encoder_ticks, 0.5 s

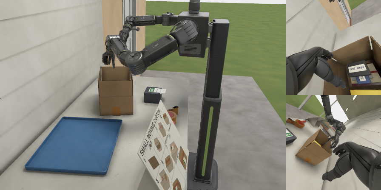R joints 85 56 -89 74 -35 70 87, 558 -235 352, 14 35 -93, -11 94 34, 70, tips 13 -2 104, 17 80 105, 4 81 105, -10 82 102, -23 82 89. L joints 54 34 -55 99 61 -69 3, 550 72 267, -2 0 -100, -66 75 2, 81, tips 13 8 104, 18 -87 105, 3 -88 105, -10 -88 102, -23 -87 86. Torso joints 824. Base. Camera -31 1573 746, 22 -89 -40, -97 -24 1
3019,2680,1034,2893,1644,2841,3042,70,13,-2,104,17,80,105,4,81,105,-10,82,102,-23,82,89,2666,2439,1421,3172,2743,1263,2086,81,13,8,104,18,-87,105,3,-88,105,-10,-88,102,-23,-87,86,824,0,0,2048

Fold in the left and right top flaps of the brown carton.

3017,2680,1035,2886,1647,2845,3036,70,12,-2,104,17,80,105,4,80,105,-11,82,102,-23,82,89,2668,2433,1419,3168,2741,1261,2088,81,13,8,104,18,-87,105,3,-87,105,-10,-89,102,-23,-87,86,824,1,-4,2055
